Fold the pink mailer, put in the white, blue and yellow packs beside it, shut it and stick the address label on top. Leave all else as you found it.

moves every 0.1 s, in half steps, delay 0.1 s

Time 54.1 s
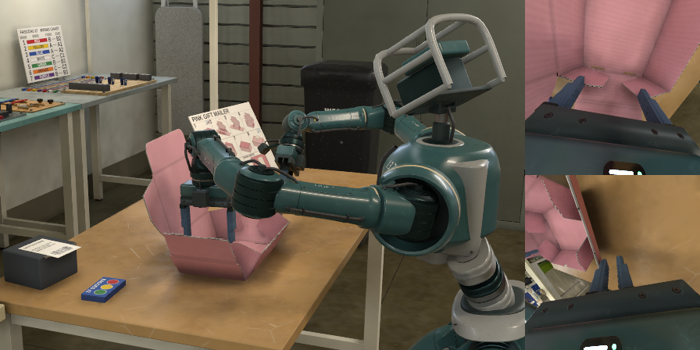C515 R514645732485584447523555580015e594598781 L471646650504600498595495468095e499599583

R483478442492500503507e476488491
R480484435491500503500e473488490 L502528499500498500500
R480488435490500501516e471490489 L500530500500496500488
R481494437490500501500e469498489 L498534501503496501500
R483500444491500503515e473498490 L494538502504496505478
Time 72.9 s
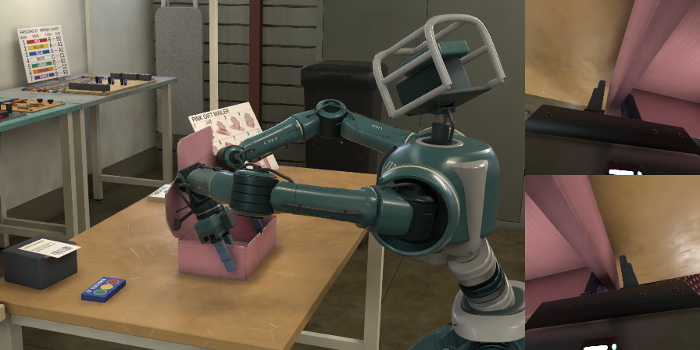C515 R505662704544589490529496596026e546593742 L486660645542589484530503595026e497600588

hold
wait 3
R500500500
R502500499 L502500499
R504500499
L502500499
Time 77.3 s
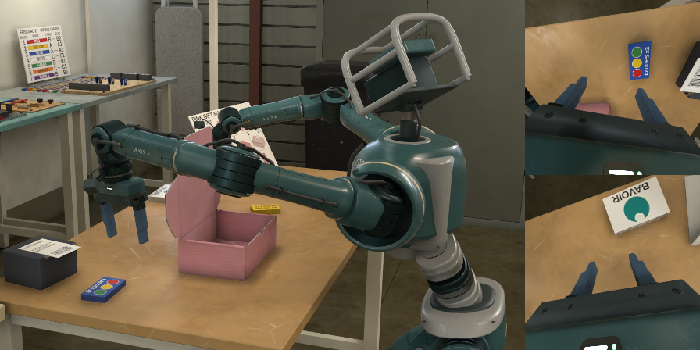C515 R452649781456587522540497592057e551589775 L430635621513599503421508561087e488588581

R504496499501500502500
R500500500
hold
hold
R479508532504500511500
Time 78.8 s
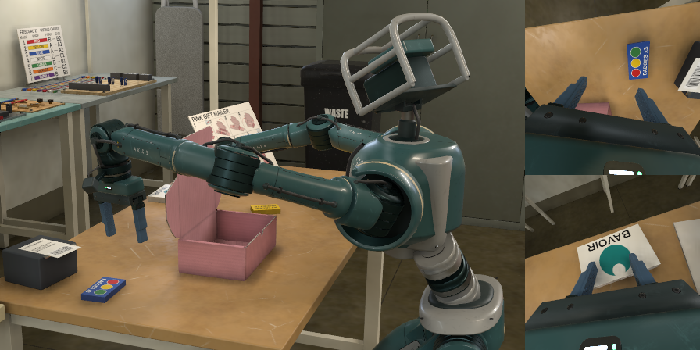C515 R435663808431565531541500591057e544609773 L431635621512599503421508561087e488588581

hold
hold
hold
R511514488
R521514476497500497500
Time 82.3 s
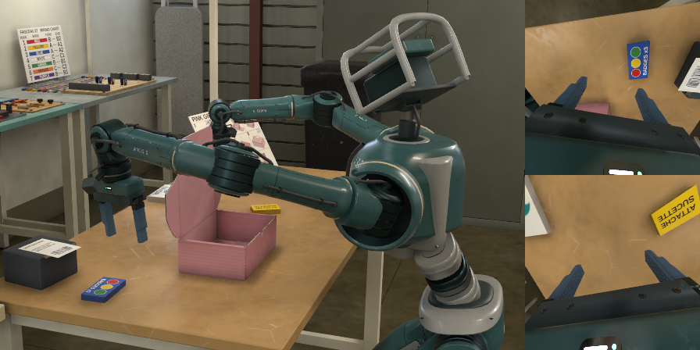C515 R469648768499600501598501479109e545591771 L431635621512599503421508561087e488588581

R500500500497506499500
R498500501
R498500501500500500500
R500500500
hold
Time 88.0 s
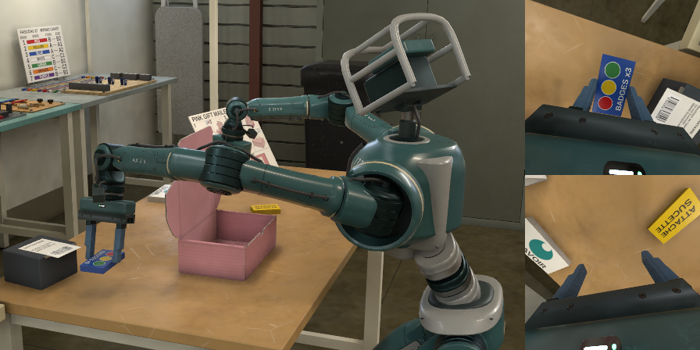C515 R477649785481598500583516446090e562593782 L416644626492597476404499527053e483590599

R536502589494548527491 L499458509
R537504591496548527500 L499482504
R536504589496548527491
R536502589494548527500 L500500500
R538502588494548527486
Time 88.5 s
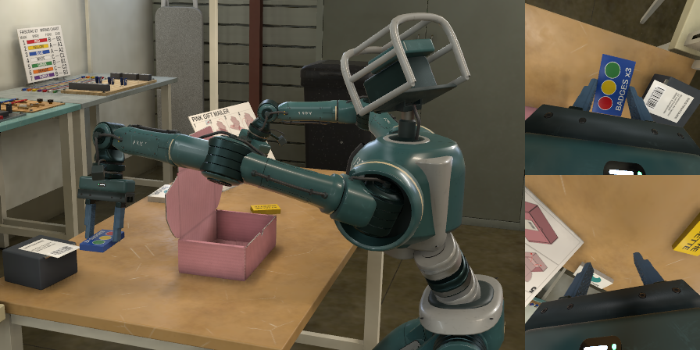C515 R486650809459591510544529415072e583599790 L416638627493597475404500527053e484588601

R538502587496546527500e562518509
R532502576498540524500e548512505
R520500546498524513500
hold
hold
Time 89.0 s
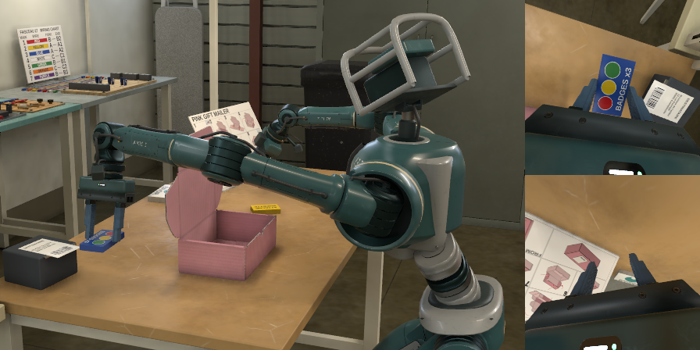C515 R493650825450584521514532406058e593602791 L416638627493597475404500527053e484588601

hold
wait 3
R497500499
hold
hold
hold
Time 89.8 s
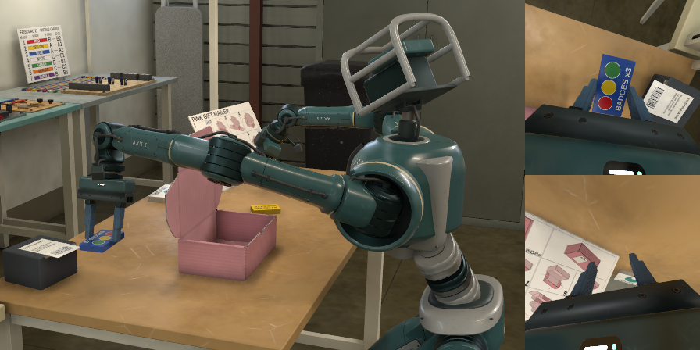C515 R493650824450584521514532406058e592602791 L416638627493597475404500527053e484588601

B499499503
B496496510
B491492521
R502500499 B487487533
B483483543
B480479553
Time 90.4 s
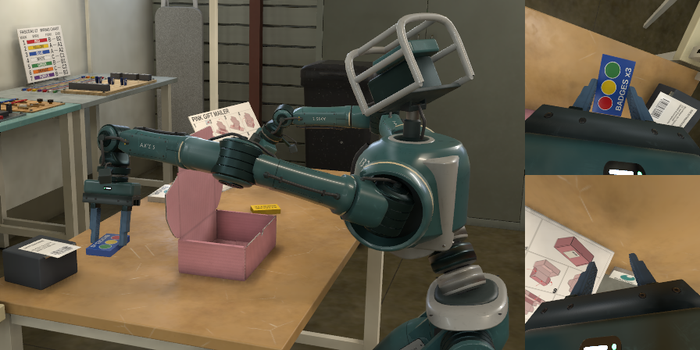C515 R486650819448584517521532408058e586602794 L424639617495597475402500520053e496588595

B478476561
B476473567
B473471573
R501500502501500502500 B471469577
B471469578
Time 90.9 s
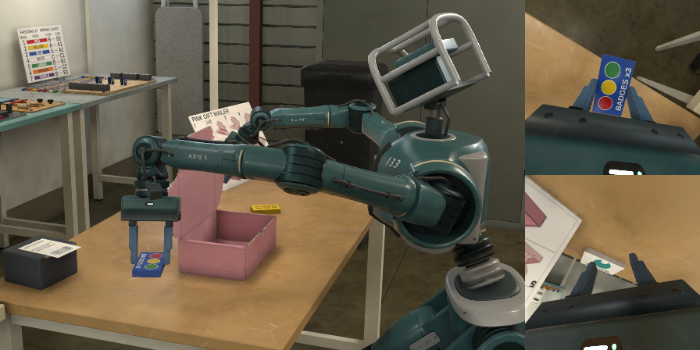C515 R465650799446584504543532416058e568602800 L455639588501597474400500495053e532588584

B472469578
L500500500499500498500 B473469577
L500500500 B473470575
B474472570
B476475563
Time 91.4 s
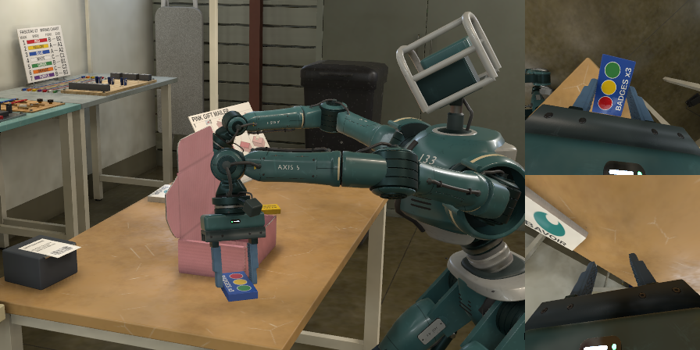C515 R448651771446583489565533431058e547602801 L499638566509597476406500467053e572588583

B479478556
B483482547
B487486537
B490490527
B494494515
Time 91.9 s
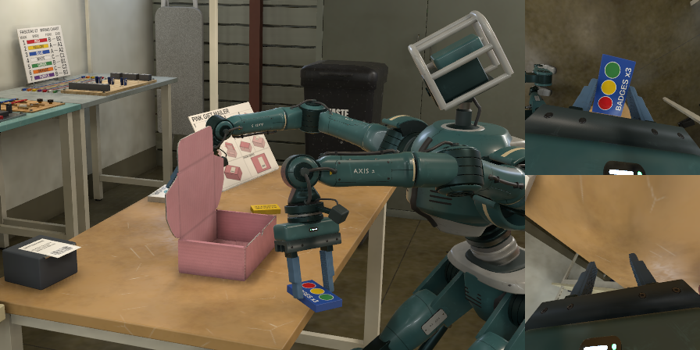C515 R442650751449583479576533444058e535602798 L529638558513597478413500451053e596588588

hold
hold
hold
hold
hold
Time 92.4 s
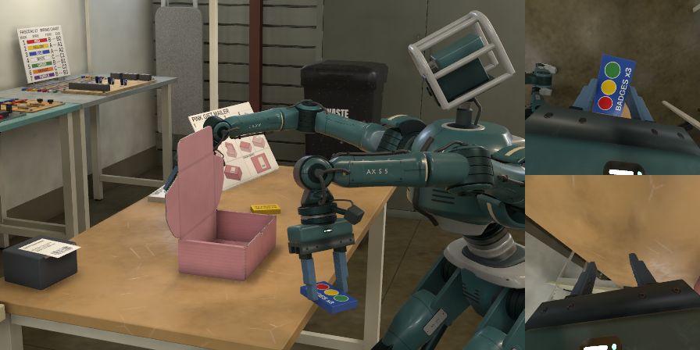C515 R441650749449583478577533445058e534602798 L531638558513597478414500449053e597588588

R484504541490520508500 L491496524500524500500
R467506583481540513500 L484494546500546500500
R461508604477548514500 L479490558500556500500
R460508602478548516500 L479492556500556500500
R462508601478548516500 L479494556502554499500e511486501
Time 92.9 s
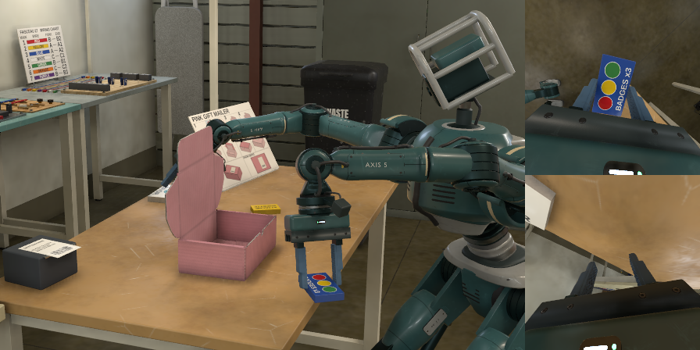C515 R434652768435575486552529420058e539606804 L527637568504597474401500485053e600586587

R462508601476548517500 L479494556500554500500e507486502
R462508601476548517500 L479492556500556500500e506492500
R463508603478550516500 L479492558502556499500e504494501
R465508603478550516500 L479494558502556499500e503496501
R465508603478548516500 L479494558501556502500e501496502
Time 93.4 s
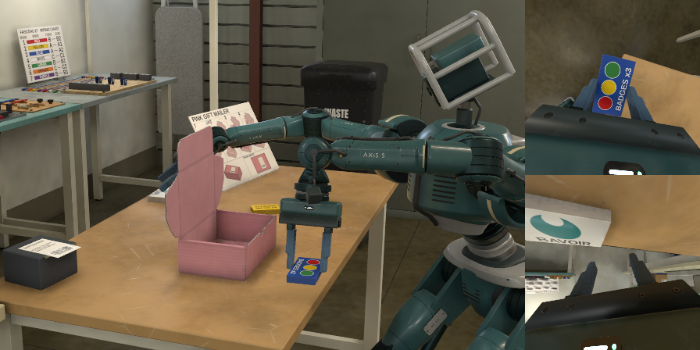C515 R424654796422562504506514401058e540609805 L522635584491597476407501536053e601583588

R465510603478548516500 L479494558501556502500e499496503
R469508595480544515500 L479492558500554500500
R481504557489528510500 L479492558500554500500
R492502522 L480494560502556499500
R498500501 L482494559502554499500
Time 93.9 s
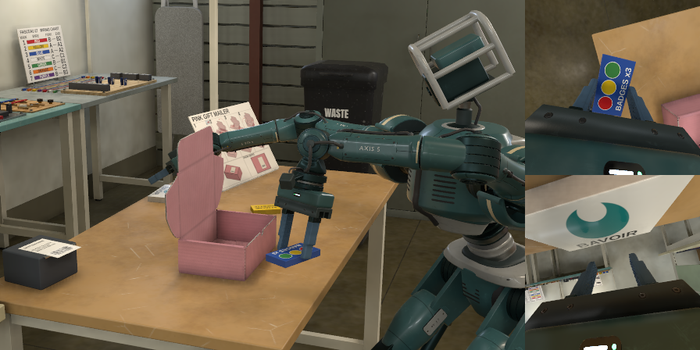C515 R418656815419555521475500403058e535610800 L516633600480597484438500578053e599583589

L481494557500554500500
L483494550501546502500e489498510
L488496540501536502500
L493496523500522500500
hold
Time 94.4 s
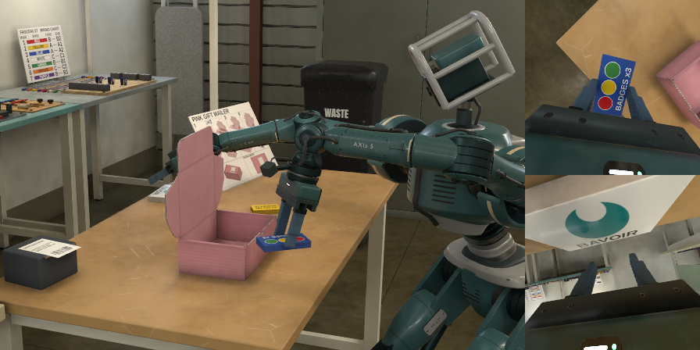C515 R418656815419555521475500403058e535610800 L512632611475597492471500596053e597584591

hold
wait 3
L499500498
hold
hold
hold
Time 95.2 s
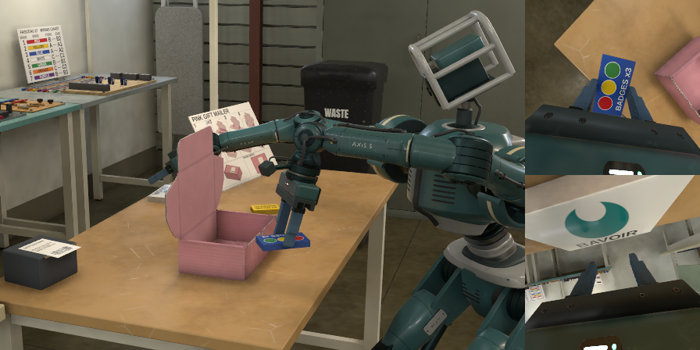C515 R418656815419555521475500403058e535610800 L512632611475597493471500596053e596584591

R492518503
R485536505
R484544503
R494540500
R508524493
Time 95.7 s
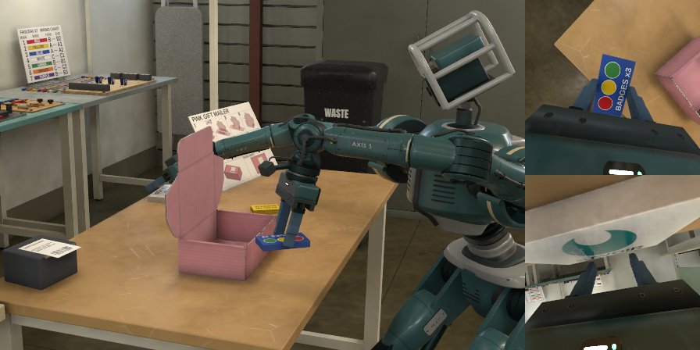C515 R415664815420556521475500403058e531613796 L512632611475597493471500596053e596584591

R521508487499500498500 L500500500
R542508475499500496500
R558508466498500494500
R568508463 L500500500
R568508463497500497500
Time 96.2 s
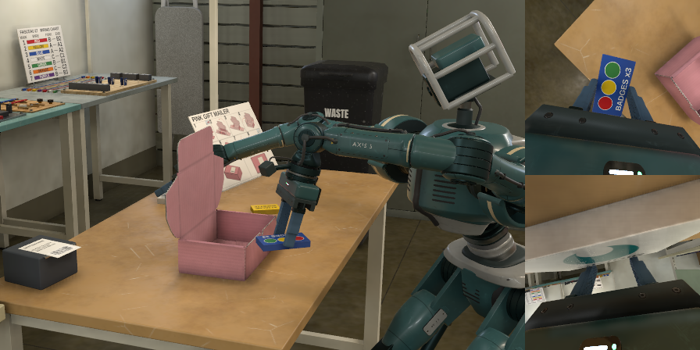C515 R426665809420557521475501403058e542612806 L512632611475597493471500596053e596584591

R568508463496500495500
R565508461498500494500
R565508461498500494500
R564508464
R550506473496500495500
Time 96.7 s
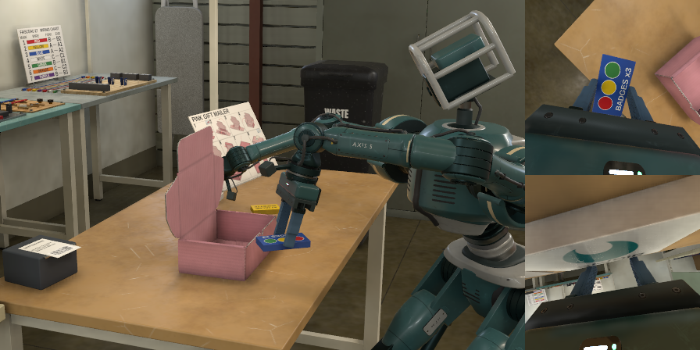C515 R444665799422559521475501403058e554615815 L512632611475597493471500596053e596584591

R534506482
R521506489498500494500
R516504492
R509486495498500494500
R502466499499496490500
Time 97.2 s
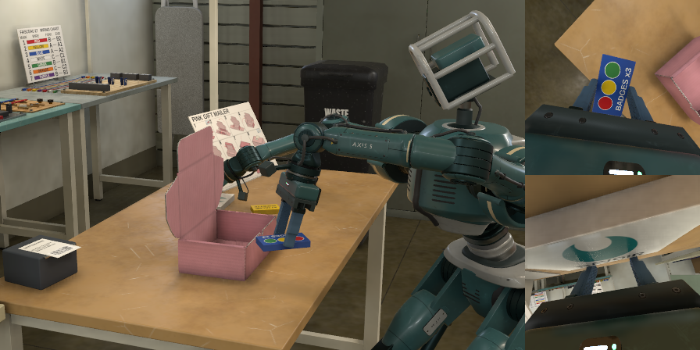C515 R449664796424562520475501403058e557615816 L512632611475597493471500596053e596584591

R501456497507478483500
R507462496514458474506
R511476494518448471500
R513488494520446470507
R513496494520446470500
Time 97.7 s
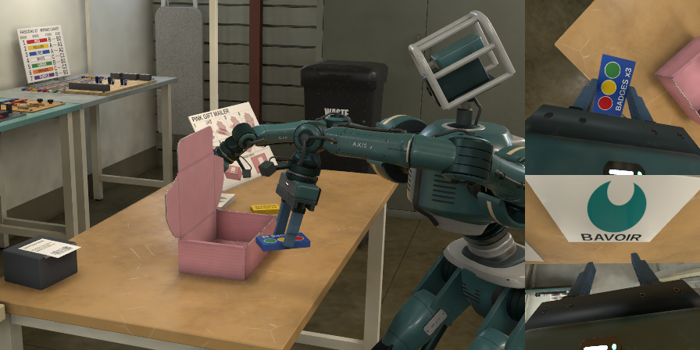C515 R451656794437578503512513402069e557614816 L512632611475597493471500596053e596584591

R515498493520446470505
R517500494520446470500
R518500496520446470504
R518498498520444470500
R518498498520446470505
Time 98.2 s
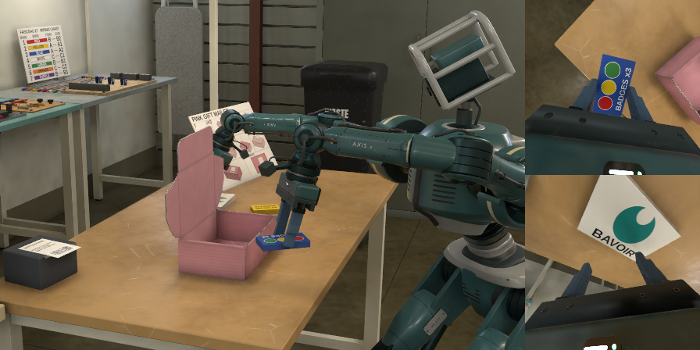C515 R456655793464593491563517424078e549612812 L512632611475597492471500596053e596584591

R518498498521446470500e456476468 Le500500500
R518494498521446470507
R520486497520446470500
R524484496520448470520
R526474496512464479500
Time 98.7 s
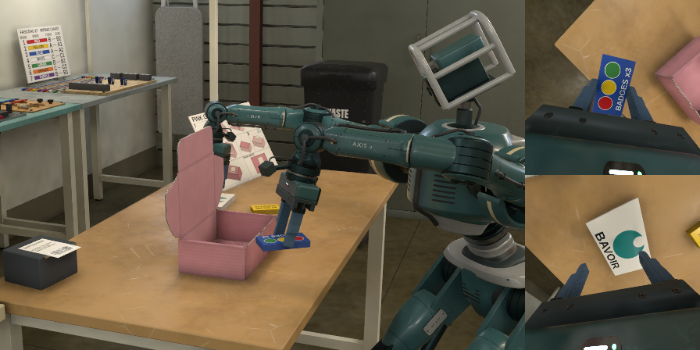C515 R462653792495600497594504467099e538606803 L512632611475597492471500596053e596584591

R528468495507482489500
R520478497
hold
hold
hold
R500500500
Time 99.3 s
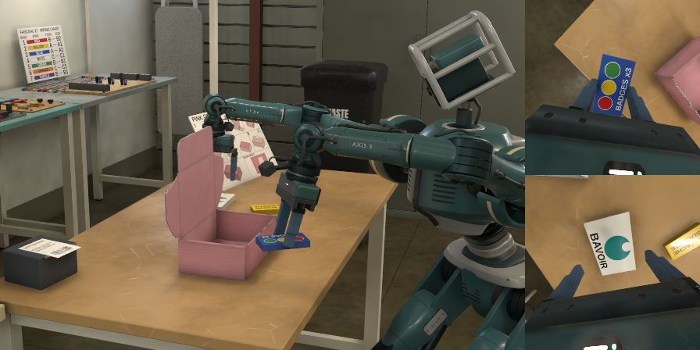C515 R465648791500600500597500475110e539605803 L512632611475597493471500596053e596584591

hold
R499526498
R501570496
R501588496
R501574497
R500548500
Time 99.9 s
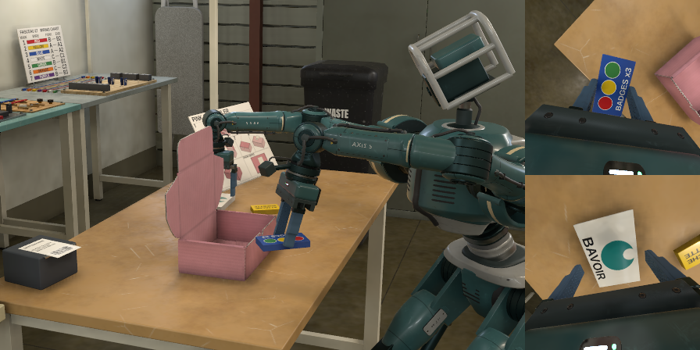C515 R466663790500600500597500475110e539608804 L512632611475597493471500596053e596584591

R500528500
R500516500
hold
hold
R500500500500498500460
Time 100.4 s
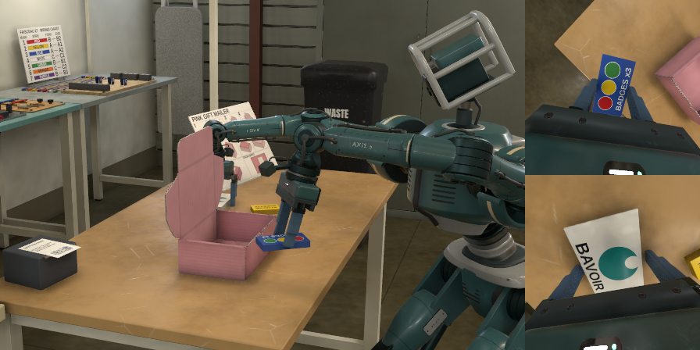C515 R466668790500600500597500475110e539609804 L512632611475597493471500596053e596584591

R500500500500498500460
R500500500500500500460
R500500500500502500460
R500500500500500500490
R500500500500500500490
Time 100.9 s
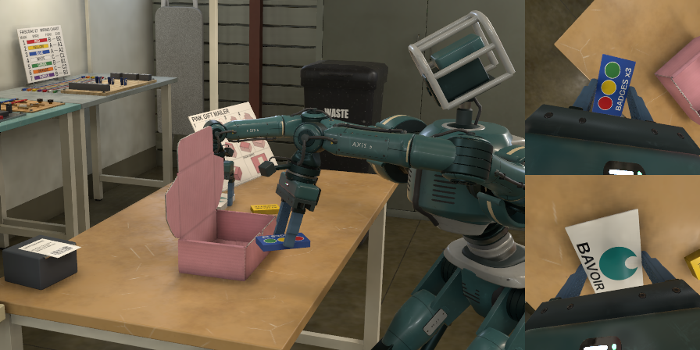C515 R466668790500600500597500475091e539609804 L512632611475597493471500596053e596584591

R500500500500500500490
R500500500500500500490
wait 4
R500454500
R504410494
R518404477
R531428460
R545450440
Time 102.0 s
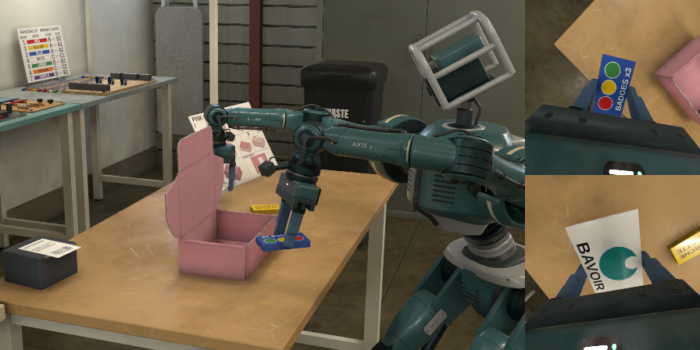C515 R468652787500600500597500475091e541607805 L512632611475597493471500596053e596584591

R557462424499502498500
R562470416
R565472411497502499500
R567472410e504488501
R567472412
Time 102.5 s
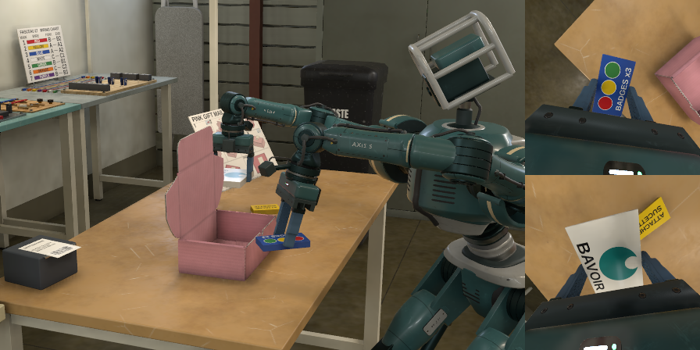C515 R483642766499600500597501474091e543606807 L512632611475597493471500596053e596584591

R566472413
R564474413499502496500
R559474413
R555476412
R543482409
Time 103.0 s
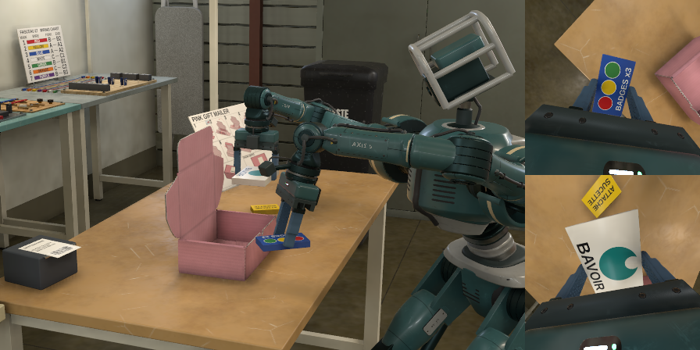C515 R500635743500600501596501473091e538601802 L512632611475597492471500596053e596584591

R530486408e466460455
R514494403497502499500
R499498397
R484506396
R474510397
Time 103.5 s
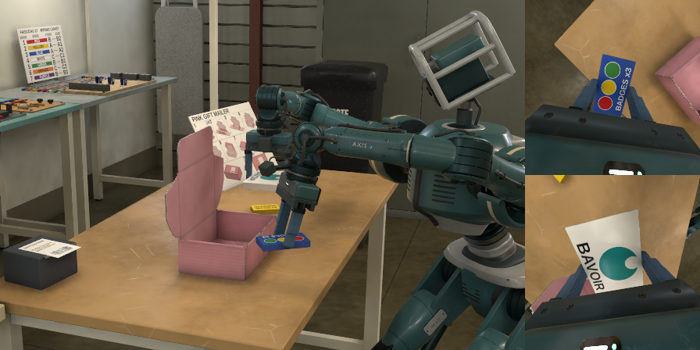C515 R504632717500600500596500472091e527592785 L512632611475597492471500596053e596584591

R471514396500502500500
R471518394
R474520393
R478522391
R482522403e488496409
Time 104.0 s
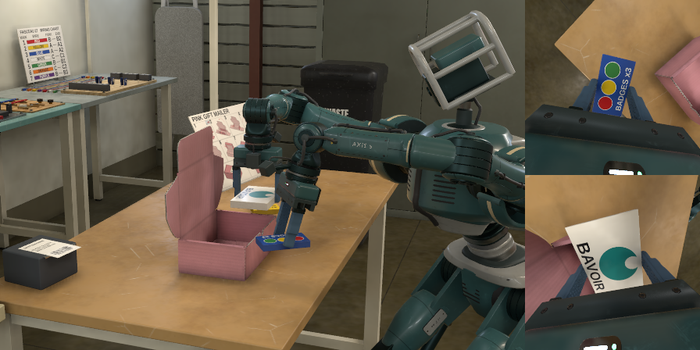C515 R497637689501600501596500471091e518589757 L512632611475597492471500596053e596584591

R487518422498502501500
R492510456
R496504487
hold
hold
